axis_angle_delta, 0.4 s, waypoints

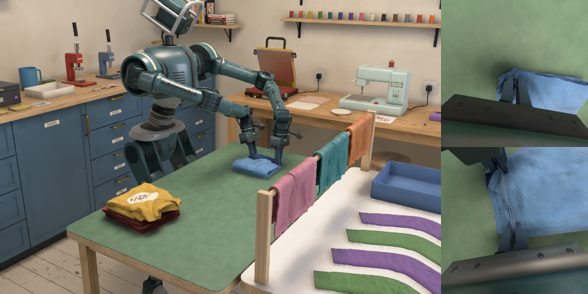R 394 140 800, 33 -10 -94, -1 -99 10, 7. L 514 143 800, 0 -10 -100, 2 -100 10, 7. Base. Camera 1342 -1572 1534, -52 79 -33, 83 55 0

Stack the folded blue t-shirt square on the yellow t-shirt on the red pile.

right position: 0.0 -0.2 1.5; rotation: 0.32 0.94 0.12 0.3; gripper: 0.4
left position: 0.0 0.0 1.3; rotation: 0.82 0.57 -0.02 0.4; gripper: 0.6
base: 0.0 0.0 0.0
